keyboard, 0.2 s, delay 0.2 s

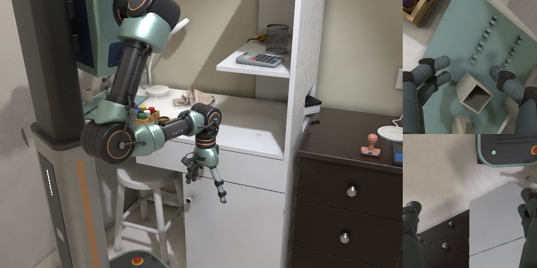R 1 699 1089, 0 100 0, -64 0 77, 126, tips 0 -75 146, 12 74 147, -12 74 147. L -392 626 1764, -21 93 -31, -96 -25 -11, 51, tips 0 35 146, 12 -34 147, -12 -33 147. Base. Camera 1462, -1 43 90, 100 2 0

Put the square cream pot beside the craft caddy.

L> a6 r1 w9 k3 e7 l2 x1
